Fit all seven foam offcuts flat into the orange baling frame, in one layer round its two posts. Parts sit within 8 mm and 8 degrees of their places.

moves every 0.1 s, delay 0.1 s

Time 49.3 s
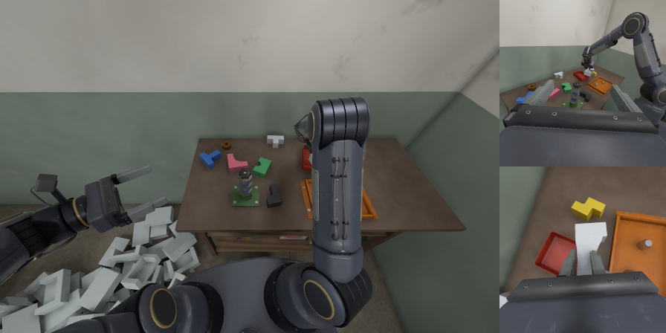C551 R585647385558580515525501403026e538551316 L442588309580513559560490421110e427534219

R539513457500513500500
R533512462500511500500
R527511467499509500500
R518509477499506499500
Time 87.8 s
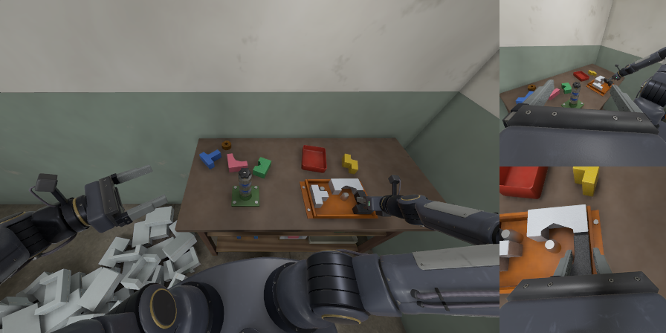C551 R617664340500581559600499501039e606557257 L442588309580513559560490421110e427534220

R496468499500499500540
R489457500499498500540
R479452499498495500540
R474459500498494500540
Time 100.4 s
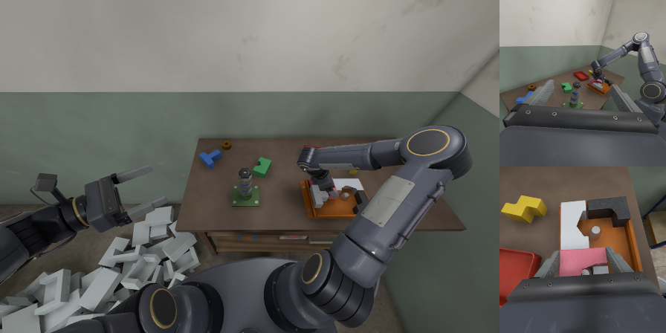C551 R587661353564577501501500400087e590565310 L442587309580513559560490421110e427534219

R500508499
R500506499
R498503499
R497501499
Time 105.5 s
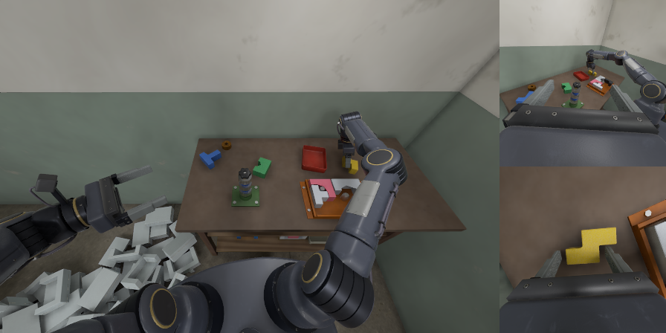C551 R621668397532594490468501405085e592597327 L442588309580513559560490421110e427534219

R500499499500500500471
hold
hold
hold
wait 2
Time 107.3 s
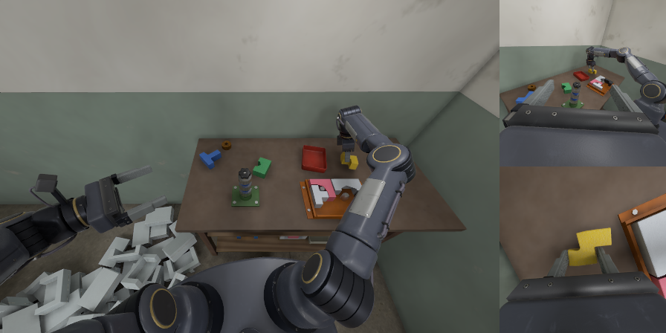C551 R615659395533594490469501405055e592589324 L442588309580513559560490421110e427534219

R453483478500488500500
R454485475500485500500
R461488474500482500500
R467491474499481501500
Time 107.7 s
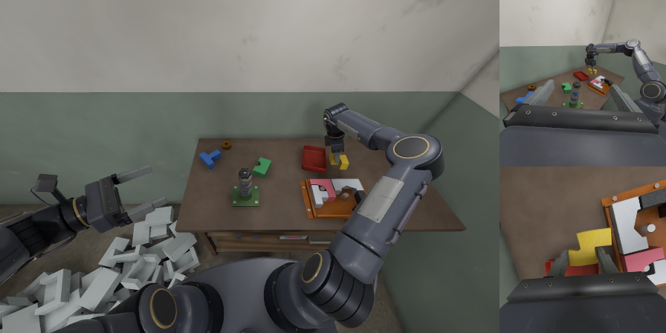C551 R596651387535594496485501401055e593574316 L442588309580513559560490421110e427534219

R473493475499480501500
R479494476500481501500
R483495476500481500500
R485496476500480500500e505485478
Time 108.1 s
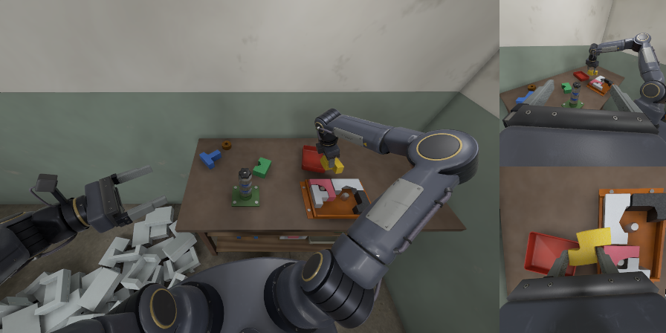C551 R584648377534594505513501401055e594564307 L442588309580513559560490421110e427534219

R488497476499480500500
R491498477499481500500
R492498477500481500500
R494498477500480500500
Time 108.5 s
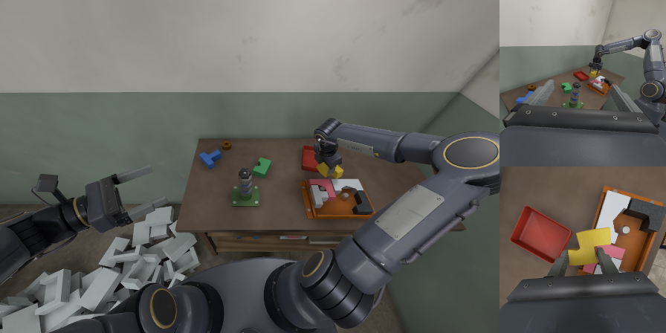C551 R579647367532594514541500409055e595558297 L442588309580513559560490421110e427534220

R496498477500480500500
R496499477500480501500
R497500477500481501500
R499500478500481500500
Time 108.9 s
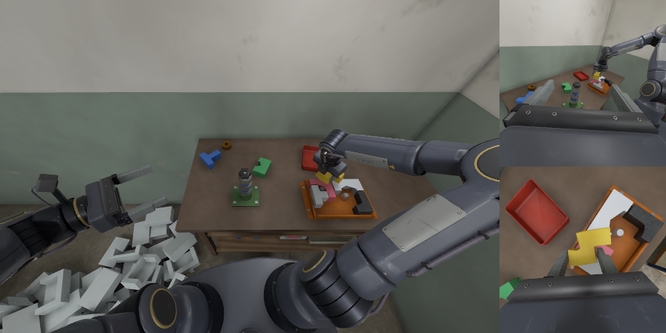C551 R577647358526594523565501424055e594551286 L442588309580513559560490421110e427534220

R500500478500480500500
R500501477500480500500e489486473
R501502477500481500500e487487474
R502502477500481500500
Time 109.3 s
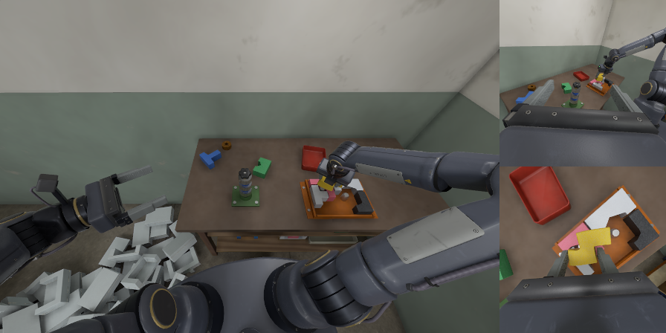C551 R577647349518594529584501445055e590545275 L442588309580513559560490421110e427534220

R503503477500481500500
R503503478500480500500
R504505479500481500500
R504505480500482500500
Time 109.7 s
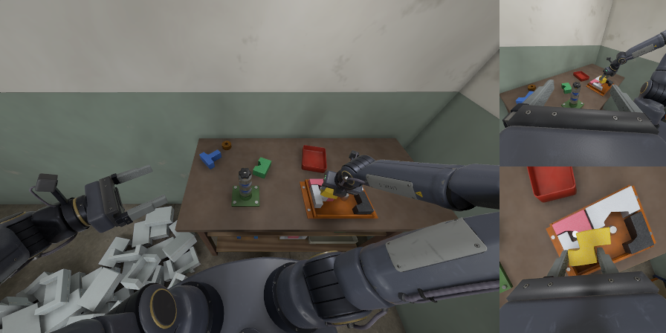C551 R578649340510594533595501470055e581538266 L442588309580513559560490421110e427534220

R504507481500484500500
R505509483500485499500
R504511486499488500500e511504495
R502510491500492500500e527511489
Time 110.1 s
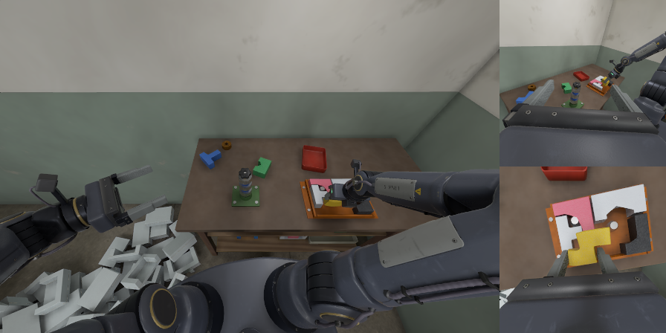C551 R580652332502594535600500493055e574535264 L442588309580513559560490421110e427534220

R501507495500496500500e526511490
Re514506495
hold
hold
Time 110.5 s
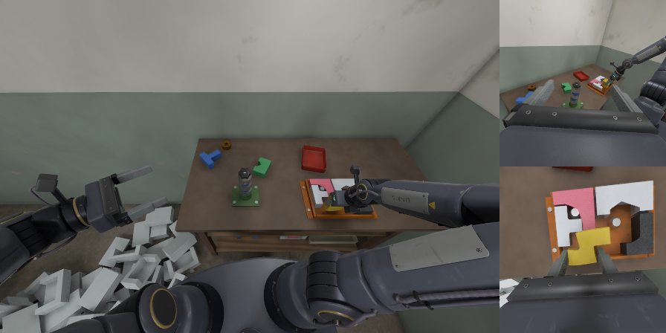C551 R580655330499594534600501501055e582538261 L442588309580513559560490421110e427534220

hold
hold
R500500500
R501500500
hold
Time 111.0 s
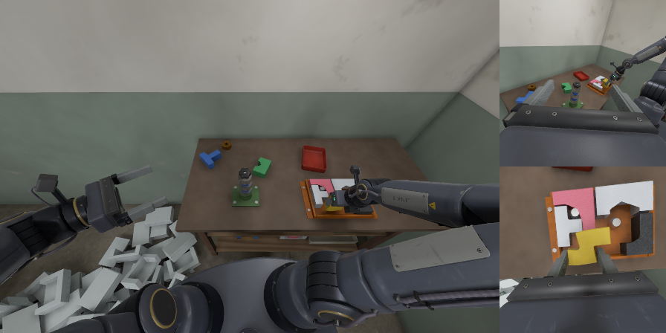C551 R580655330499594534600500500055e582538261 L442588309580513559560490421110e427534220

hold
hold
R499501500499502502500
R499503500498503504500
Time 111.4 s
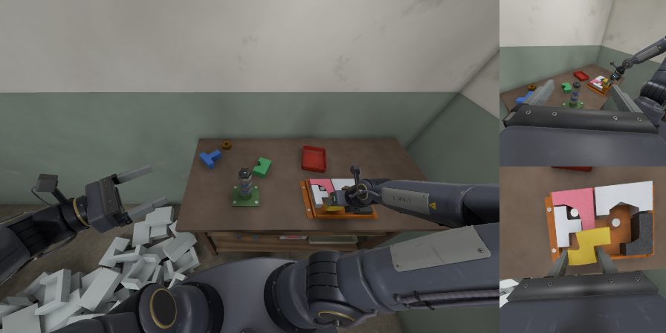C551 R580655330499594534600501500055e582539261 L442588309580513559560490421110e427534220

R499507500498503503500
R500510500
R499511500
R499512500
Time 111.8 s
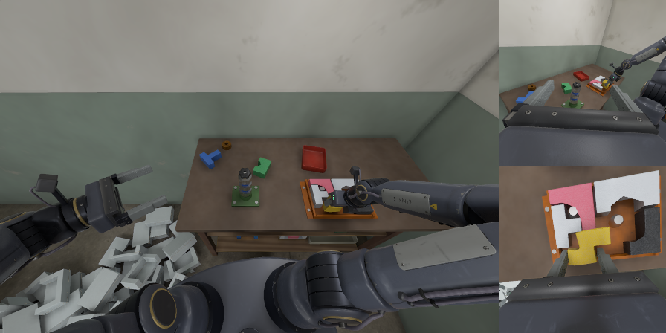C551 R580658330497595532600504497055e587541263 L442588309580513559560490421110e427534220

R500513500
R500513500
R499512499
R497510499
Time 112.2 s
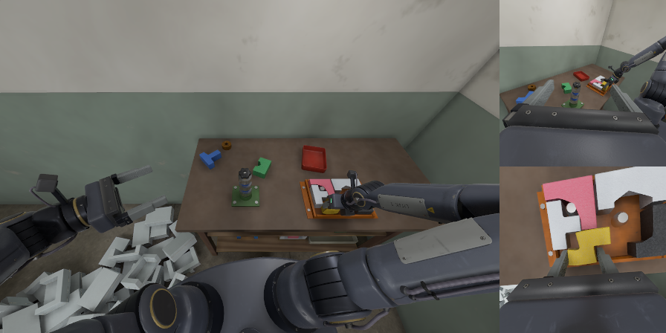C551 R580664331497595532600504497055e591544267 L442588309580513559560490421110e427534220

R494507499
R492503498
R492501498
R493501499
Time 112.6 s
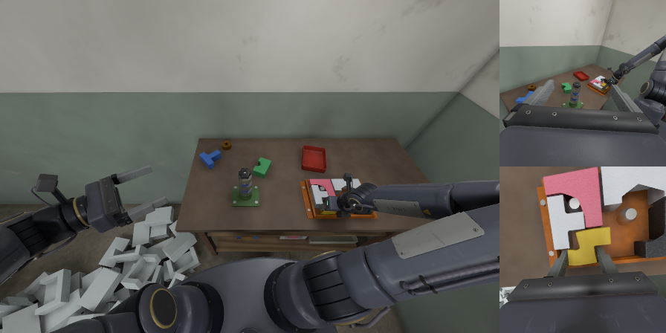C551 R578666330497595532600504497055e592545270 L442588309580513559560490421110e427534220

R495501499
hold
hold
hold
R500500500500499500525
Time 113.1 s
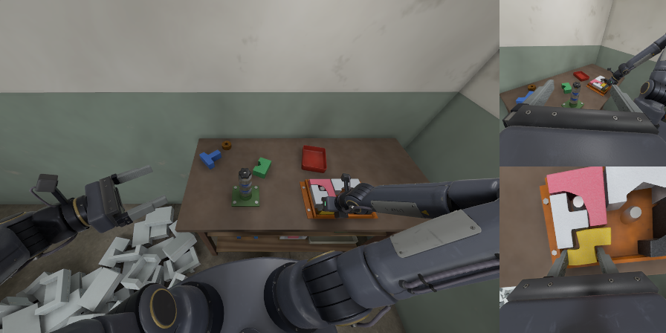C551 R576667330498595532600504497055e592545271 L442588309580513559560490421110e427534220

R499500500
R496499499
R493499498
R493500499
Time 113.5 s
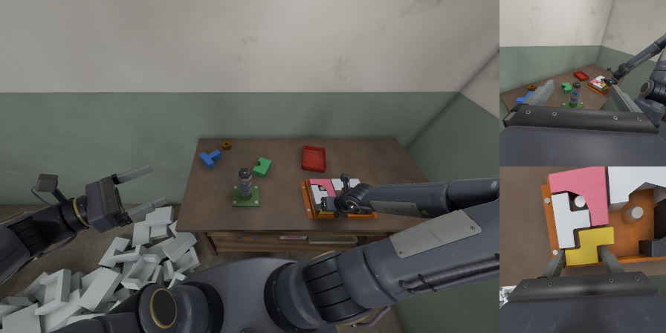C551 R575666330497595532600504498076e592545272 L442588309580513559560490421110e427534220

R493500499
R495500499
R497499499
R500500499
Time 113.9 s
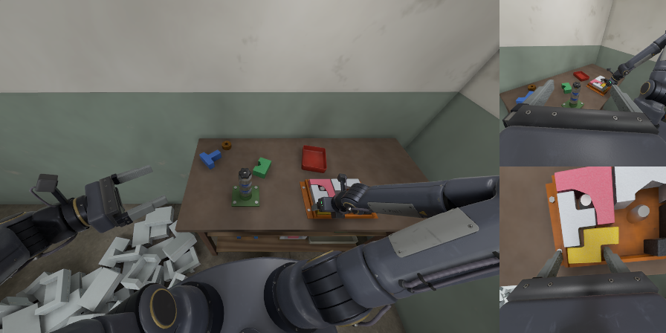C551 R573667330497595532600504497080e591545273 L442588309580513559560490421110e427534220

R503500499
hold
hold
R500499500
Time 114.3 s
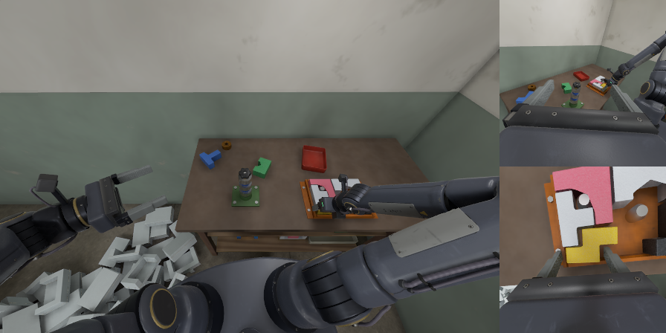C551 R574667330497595532600504497080e591545272 L442588309580513559560490421110e427534220

hold
hold
R498500499
R496500500
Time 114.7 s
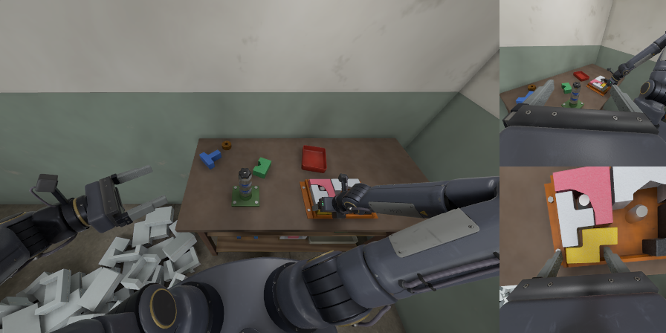C551 R574667330497595532600504498080e591545272 L442588309580513559560490421110e427534220

R494500500
R494499501500500501500
R496499502
R498500503
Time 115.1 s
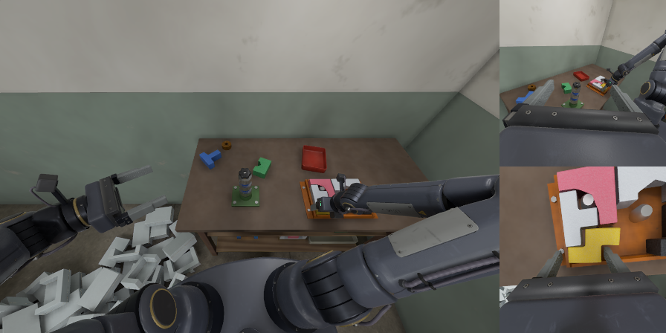C551 R572666330497595532600504497080e591545273 L442588309580513559560490421110e427534220

R501500502
R503500500
R504499498
R504499498
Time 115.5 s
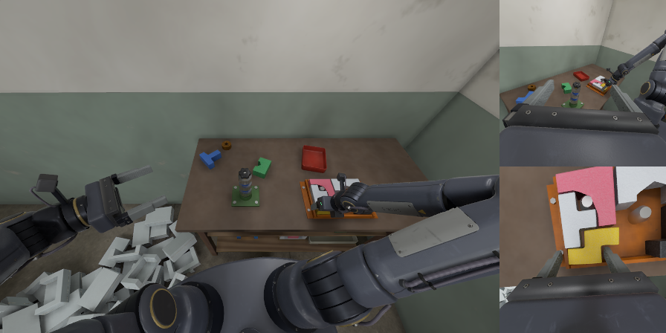C551 R572667330497595532600504497080e591545273 L442588309580513559560490421110e427534220

R503500498
hold
hold
hold
